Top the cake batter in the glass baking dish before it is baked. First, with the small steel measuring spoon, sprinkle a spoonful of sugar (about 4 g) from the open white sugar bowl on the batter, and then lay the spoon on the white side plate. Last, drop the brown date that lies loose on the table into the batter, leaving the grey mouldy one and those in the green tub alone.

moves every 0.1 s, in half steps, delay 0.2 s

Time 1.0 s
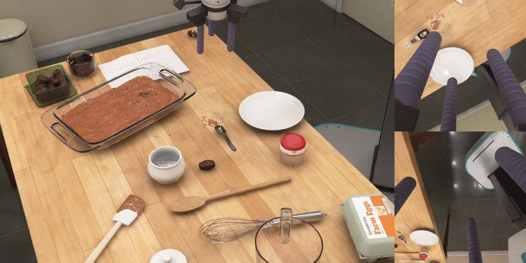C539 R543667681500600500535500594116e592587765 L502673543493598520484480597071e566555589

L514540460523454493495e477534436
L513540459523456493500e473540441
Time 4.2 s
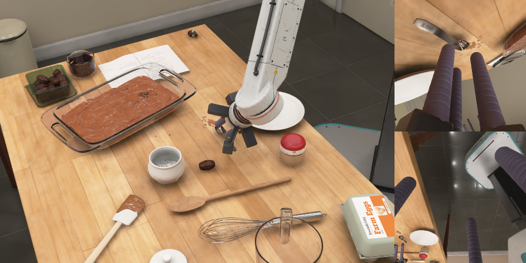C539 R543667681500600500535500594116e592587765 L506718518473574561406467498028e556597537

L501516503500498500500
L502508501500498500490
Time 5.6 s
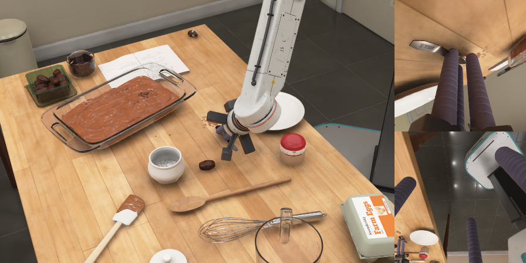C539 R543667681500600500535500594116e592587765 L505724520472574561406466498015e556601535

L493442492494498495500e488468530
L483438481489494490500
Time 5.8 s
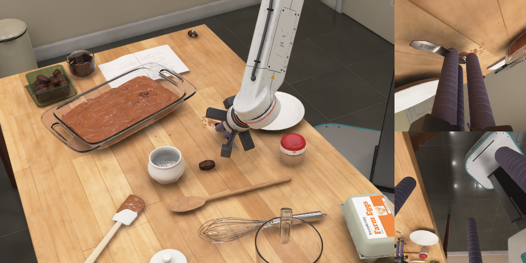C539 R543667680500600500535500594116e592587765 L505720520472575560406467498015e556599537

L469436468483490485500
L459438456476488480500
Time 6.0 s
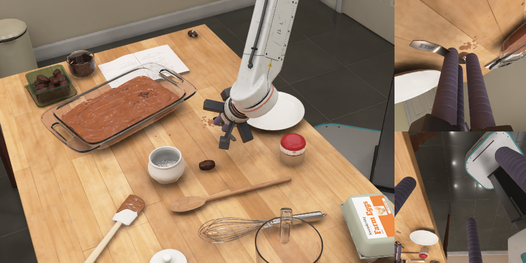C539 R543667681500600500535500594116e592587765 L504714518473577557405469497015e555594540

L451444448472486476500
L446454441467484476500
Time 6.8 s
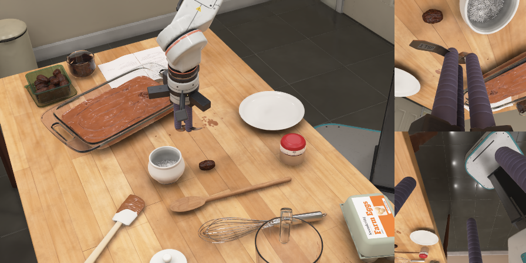C539 R543667681500600500535500594116e592587765 L480698493497599510402499479015e536597561

L473502463477490492500
R504498502 L484500477485494495500
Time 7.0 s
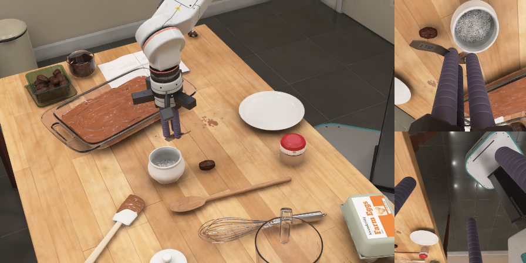C539 R543667681500600500535500594116e592587765 L474699487503600498404503472015e533604562

L494498488492496498500
hold
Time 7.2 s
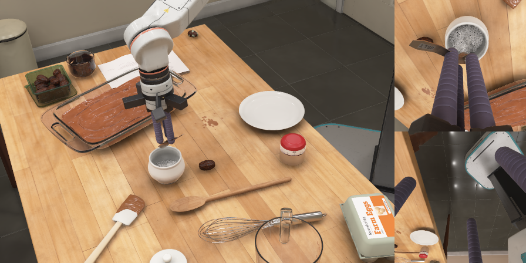C539 R543667681500600500535500594116e592587765 L472699484506599492405503469015e531610562

hold
hold
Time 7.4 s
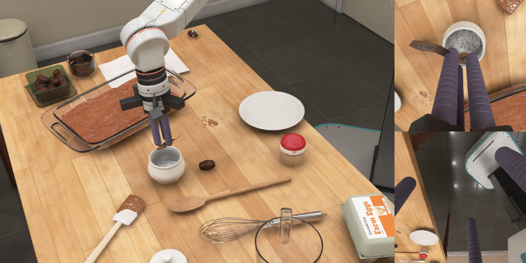C539 R543667681500600500535500594116e592587765 L470699482508599488405503468015e530613562

hold
L506504501493500492500
L507510499484500483500
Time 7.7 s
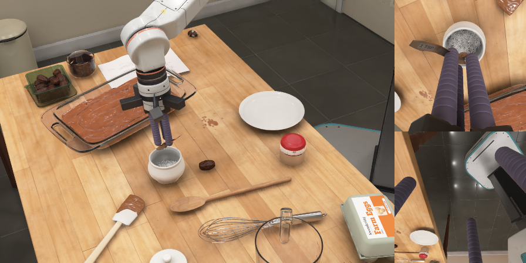C539 R543667681500600500535500594116e592587765 L470699482507599488405503468015e530613562

L507516499477500478500
L511518496473498474500
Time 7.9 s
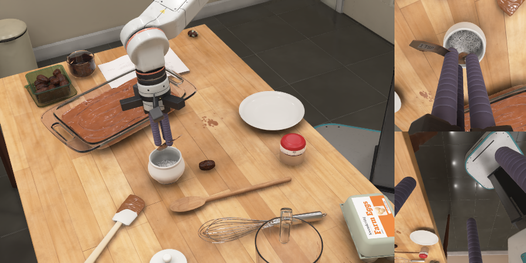C539 R543667681500600500535500594116e592587765 L471700482510599486406505468015e529614562

L511518496471498473500
L511518496471500473500
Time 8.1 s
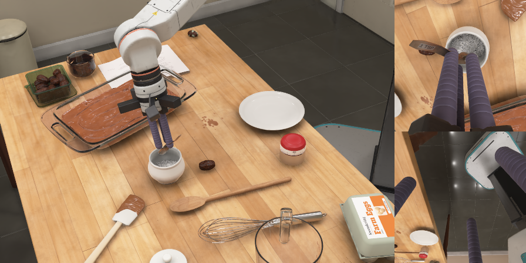C539 R543667681500600500535500594116e592587765 L471702482518596478406510467015e527618565

L511520496472502476500
L510522498474502479500
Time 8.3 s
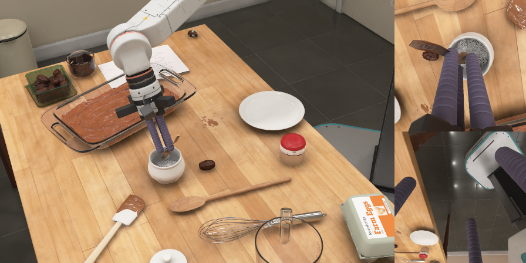C539 R543667681500600500535500594116e592587765 L472704481528591468408516465015e525625567

L507526499480504486500
L506528501486504491500
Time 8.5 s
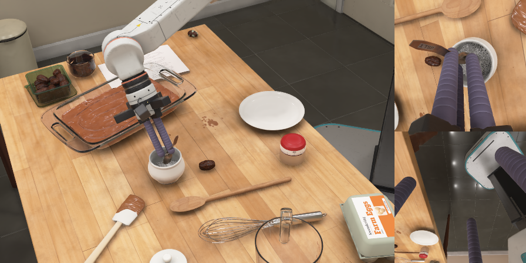C539 R543667681500600500535500594116e592587765 L472707480536583458409521463015e524632569

L505524503492504498500
L505520503500502504500
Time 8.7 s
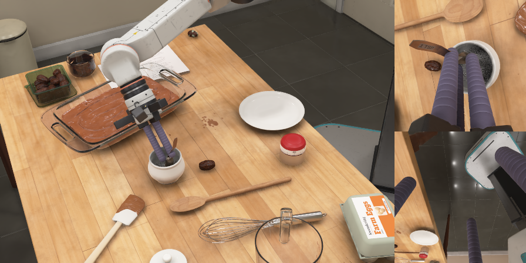C539 R543667681500600500535500594116e592587765 L473710480541577451410523463015e523638570

L504512506511498510500
L506508507520494514500
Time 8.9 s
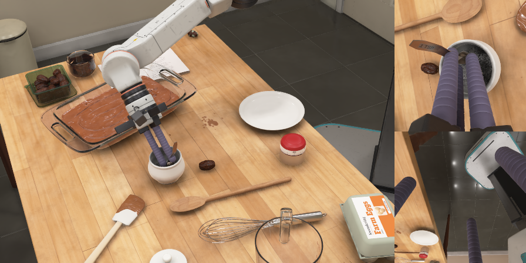C539 R543667681500600500535500594116e592587765 L473713480541575448410524463015e523641571

L503504508527494517500
L503502508533494520500
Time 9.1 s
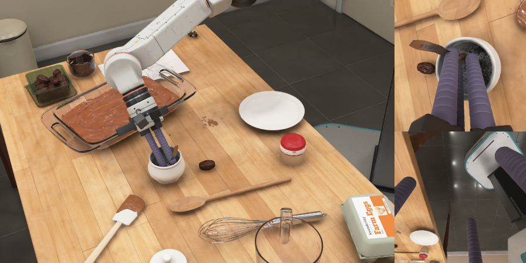C539 R543667681500600500535500594116e592587765 L473715480539578451410522463015e523640571

L498502508532494522500
L496502509531496523500
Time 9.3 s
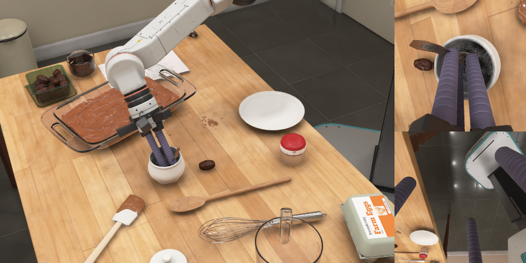C539 R543667681500600500535500594116e592587765 L472716481535584460409520463015e524638567

L493502514527498526500
L492502516525500527500
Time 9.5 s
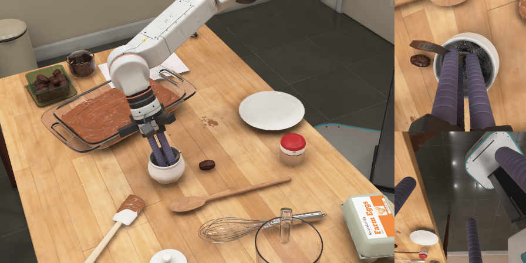C539 R543667681500600500535500594116e592587765 L472717481529591471409517463015e526635562

L491498515522500524500
L494492508520500523500e513486477
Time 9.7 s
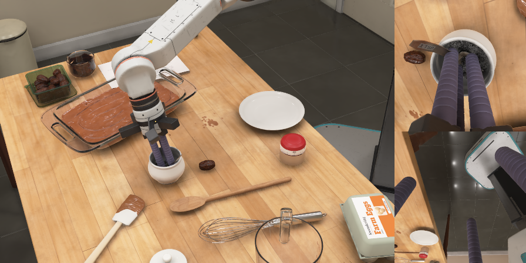C539 R543667680500600500535500594116e592587765 L471717482520596482408512464015e528631560

L497488505518502522500
L499486506518502522500
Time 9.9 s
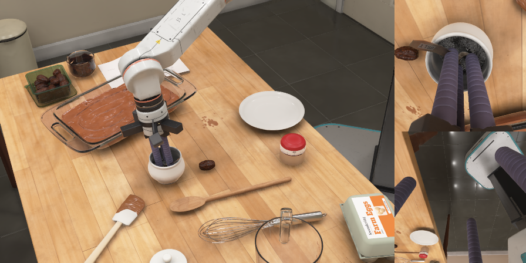C539 R543667681500600500535500594116e592587765 L469718484511599490407507465015e529627558

L502484505519502520500
L503482504517502519500
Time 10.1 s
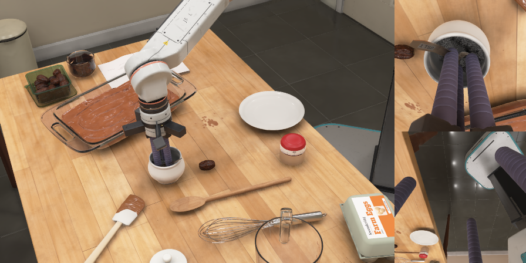C539 R543667681500600500535500594116e592587765 L468717484503600497406502466015e531624556

L507482499516502518500
L510480498514500518500
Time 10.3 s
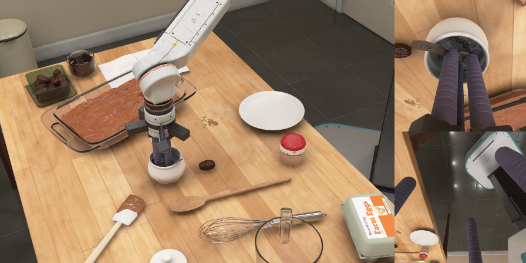C539 R543667681500600500535500594116e592587765 L468715485495600504406497466015e533621553

L511482496513500515500
L511482496513500515500
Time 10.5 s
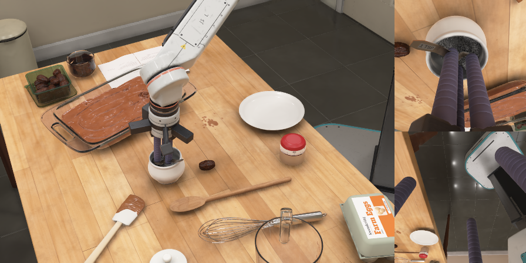C539 R543667681500600500535500594116e592587765 L468714484488599510406492467015e535618550

L513482495513500515500
L511480496515500516500
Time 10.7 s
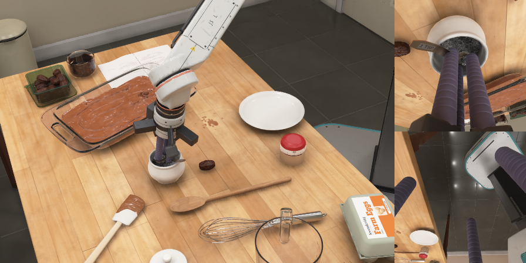C539 R543667681500600500535500594116e592587765 L469712484482597515407488466015e538616547

L511476496515500516500
L510472498513500515500
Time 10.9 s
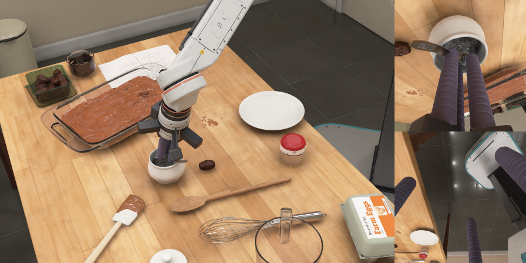C539 R543667681500600500535500594116e592587765 L470710483477595520407484465015e541614544

L507472499509500513500
L506476501506500510500
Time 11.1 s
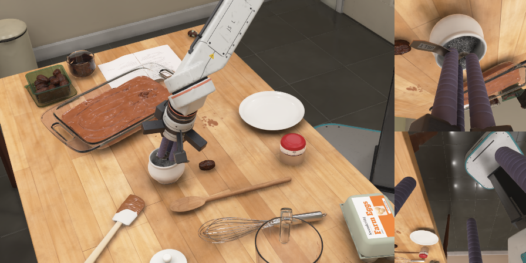C539 R543667681500600500535500594116e592587765 L471708482471592525408481465015e544614540

L505486503505500504500
L504494502
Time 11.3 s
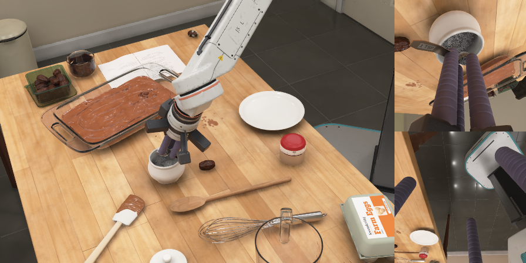C539 R543667680500600500535500594116e592587765 L471706482466590529410478464015e547612538

hold
hold
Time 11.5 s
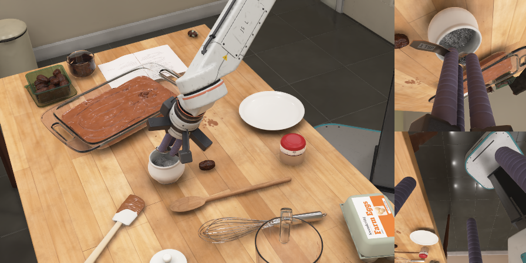C539 R543667681500600500535500594116e592587765 L471704482465588530410477463015e548612537

hold
hold
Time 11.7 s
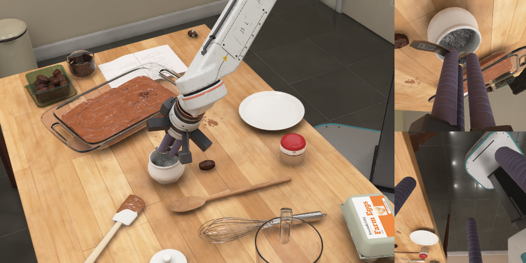C539 R543667681500600500535500594116e592587765 L471704482465588531410477463015e548612537

L505494504
hold
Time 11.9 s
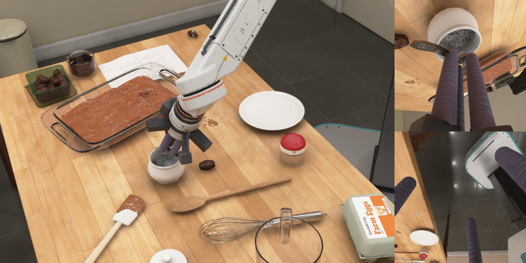C539 R543667681500600500535500594116e592587765 L471704482465588531410477463015e548612537

hold
hold
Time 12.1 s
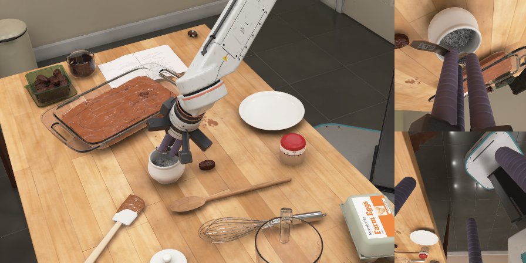C539 R543667681500600500535500594116e592587765 L471704482465588531410477463015e548612537

L502496510500502500500
L497496521498506499500
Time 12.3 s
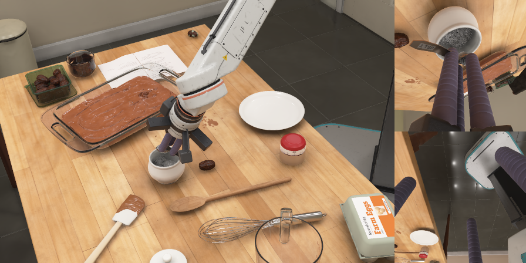C539 R543667681500600500535500594116e592587765 L471704482465588531410477463015e548612537

L490494535496512498500
L484494548495516497500
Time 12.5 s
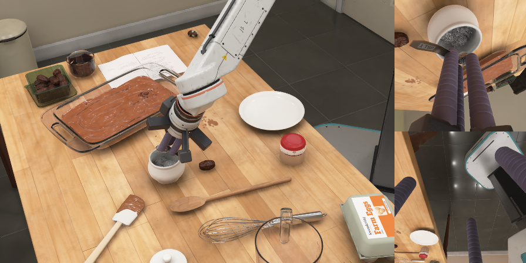C539 R543667681500600500535500594116e592587765 L471704483465588531410477464015e548611537

L477494562495522497500
L474494574493526497500
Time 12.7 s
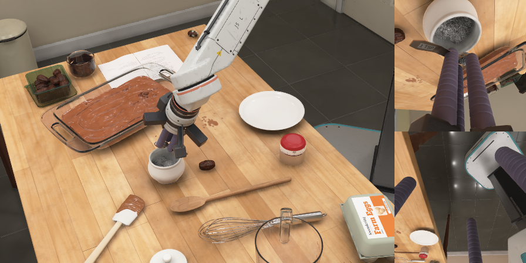C539 R543667681500600500535500594116e592587765 L469704487468589531408477469015e547610539

L471494579493528497500e464492549
L469492585493530497500
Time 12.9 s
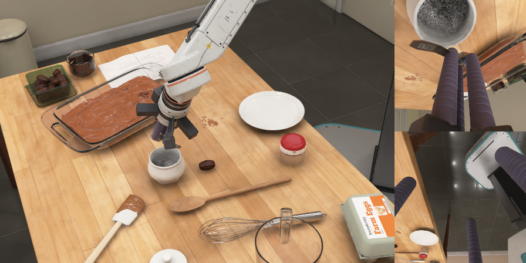C539 R543667681500600500535500594116e592587765 L466704494471590532405477478015e544608543

L470494583492530494500
L468494582494528495500
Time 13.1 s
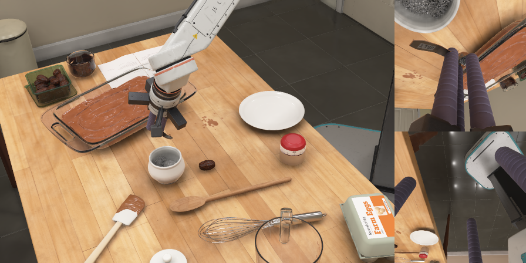C539 R543667681500600500535500594116e592587765 L463703503476592532403478489015e540606549

L468494582493530497500
L469492580493530497500
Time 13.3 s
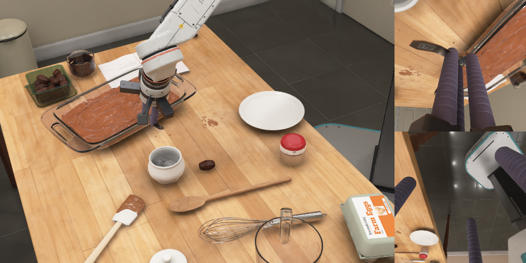C539 R543667681500600500535500594116e592587765 L459703512482593531402480501015e537605554

L472492578489526495500
L474492569485524495500
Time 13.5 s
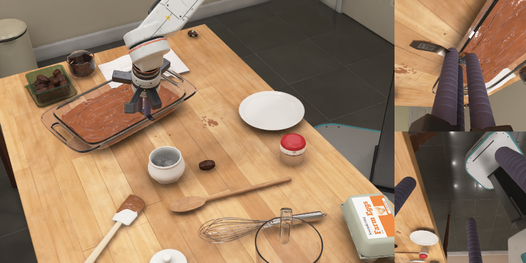C539 R543667681500600500535500594116e592587765 L456703519485594531402481510015e534604559

L475494557478520494500
L479494543470514493500e467510584
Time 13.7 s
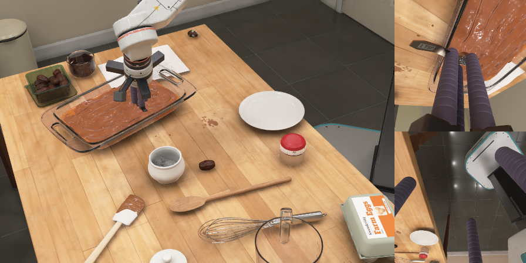C539 R543667681500600500535500594116e592587765 L451702529491596527404485523015e531604565

L485494528462510491500e470512596
L487494518453506491500e473514600
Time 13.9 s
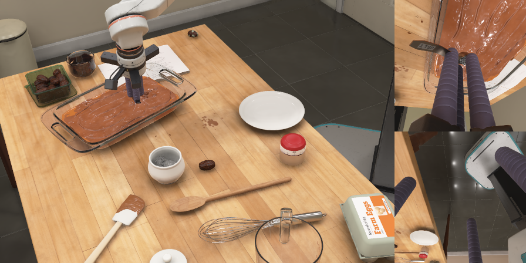C539 R543667681500600500535500594116e592587765 L448702534495598519406490531015e528603572

L489494508449502491500e478522602
L492492503447500490500e480538603
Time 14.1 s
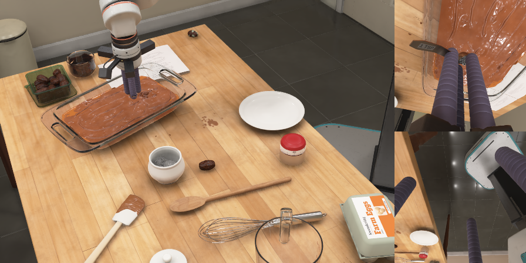C539 R543667681500600500535500594116e592587765 L447702537499600504406498535015e525604583

L491490500446500492500
L491490500446500492500
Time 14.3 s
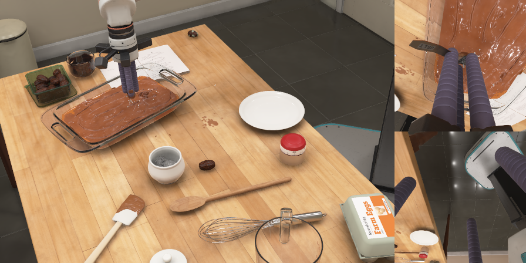C539 R543667681500600500535500594116e592587765 L445701538503599484407508535015e523605595

L492488503449500491500
L492488503451500492500
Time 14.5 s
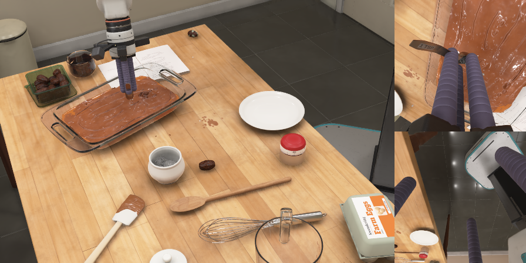C539 R543667681500600500535500594116e592587765 L444701538506593465407518532015e522609606

L494486504452500493500
L494486504452500493500
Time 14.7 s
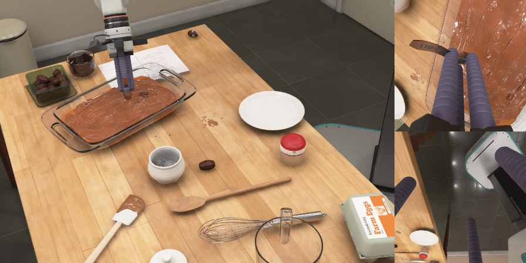C539 R543667681500600500535500594116e592587765 L442700538509585448408527528015e521615614

L493486506454500494500
L493486506455500492500
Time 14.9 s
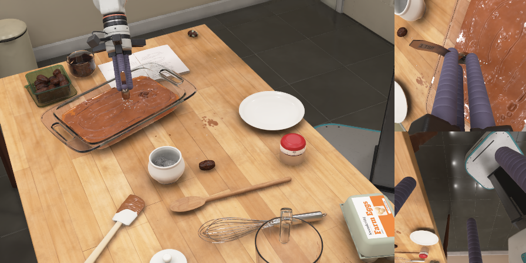C539 R543667681500600500535500594116e592587765 L441698538511574434409534523015e521623621

L494484508455500492500
L494486508459500494500
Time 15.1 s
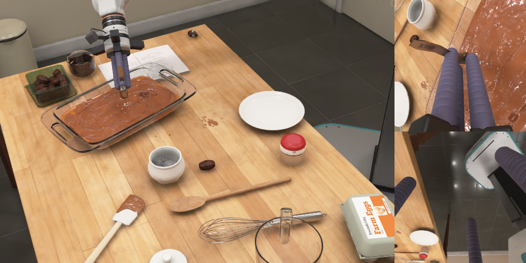C539 R543667681500600500535500594116e592587765 L440697539513561422410540516015e521630624

L495486506465500495500
L498486504471500495500
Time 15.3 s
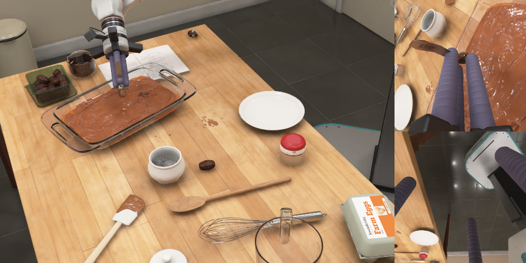C539 R543667681500600500535500594116e592587765 L439696540514547413411545509015e521638625

L503490504479500497500
L504492502486500498500
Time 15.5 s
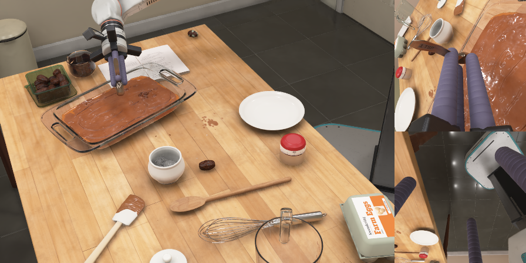C539 R543667681500600500535500594116e592587765 L438695540515536408412547504015e521645623

hold
hold
